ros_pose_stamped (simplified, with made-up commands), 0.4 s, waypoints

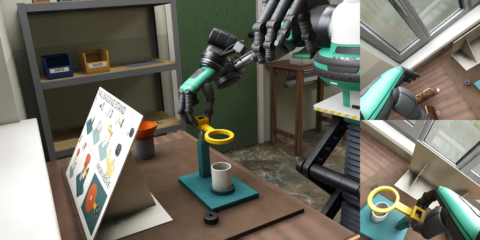R 478 -152 189, 1 11 -99, 100 -3 1, 24, tips 15 26 124, 24 65 126, 6 65 125, -10 43 56, -22 42 51. L 492 161 383, 0 0 -100, -100 0 0, 96, tips 15 12 123, 21 -106 124, 4 -106 125, -13 -107 122, -28 -104 102. Camera 899 564 445, -43 -85 -29, -88 47 -8
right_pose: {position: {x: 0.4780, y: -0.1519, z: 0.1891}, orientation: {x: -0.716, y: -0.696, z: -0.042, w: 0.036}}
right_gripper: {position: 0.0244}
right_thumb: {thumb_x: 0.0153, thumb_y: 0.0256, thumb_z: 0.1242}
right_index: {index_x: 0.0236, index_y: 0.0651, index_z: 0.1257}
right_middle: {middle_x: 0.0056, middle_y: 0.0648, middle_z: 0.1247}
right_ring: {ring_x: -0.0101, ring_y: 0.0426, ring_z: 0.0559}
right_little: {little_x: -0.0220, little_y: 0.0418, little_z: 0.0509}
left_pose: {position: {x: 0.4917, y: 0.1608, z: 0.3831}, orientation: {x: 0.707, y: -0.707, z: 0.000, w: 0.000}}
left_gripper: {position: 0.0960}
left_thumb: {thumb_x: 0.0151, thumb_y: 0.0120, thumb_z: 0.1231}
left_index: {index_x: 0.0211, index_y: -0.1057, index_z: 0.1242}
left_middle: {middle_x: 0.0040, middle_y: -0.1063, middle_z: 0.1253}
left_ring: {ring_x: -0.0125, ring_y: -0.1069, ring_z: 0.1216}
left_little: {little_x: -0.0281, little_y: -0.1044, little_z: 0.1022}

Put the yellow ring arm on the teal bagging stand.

right_pose: {position: {x: 0.4762, y: -0.1524, z: 0.1814}, orientation: {x: -0.711, y: -0.698, z: -0.066, w: 0.054}}
right_gripper: {position: 0.0094}
right_thumb: {thumb_x: 0.0180, thumb_y: 0.0537, thumb_z: 0.1151}
right_index: {index_x: 0.0217, index_y: 0.0505, index_z: 0.1211}
right_middle: {middle_x: 0.0053, middle_y: 0.0524, middle_z: 0.1199}
right_ring: {ring_x: -0.0105, ring_y: 0.0421, ring_z: 0.0565}
right_little: {little_x: -0.0216, little_y: 0.0419, little_z: 0.0507}
left_pose: {position: {x: 0.4915, y: 0.1604, z: 0.3835}, orientation: {x: 0.707, y: -0.707, z: 0.000, w: 0.000}}
